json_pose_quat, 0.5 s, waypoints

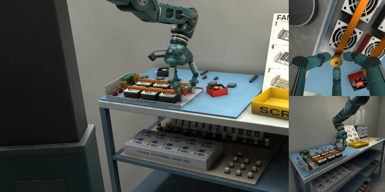R 448 -305 951, 5 -2 -100, 84 -55 5, 33, tips 0 -24 152, 21 12 152, -21 12 152. Base. Camera -938 -363 1444, 93 13 -35, 10 -99 -11
{"arm": {"position": [0.448, -0.305, 0.951], "rotation": [0.022, 0.879, 0.475, 0.016], "gripper": 0.033, "thumb": [0.000, -0.024, 0.152], "index": [0.021, 0.012, 0.152], "middle": [-0.021, 0.012, 0.152]}, "base": [0.000, 0.000, 0.000]}

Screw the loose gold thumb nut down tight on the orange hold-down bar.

{"arm": {"position": [0.447, -0.306, 0.951], "rotation": [-0.001, 0.503, 0.864, 0.002], "gripper": 0.032, "index": [0.022, 0.012, 0.152]}}
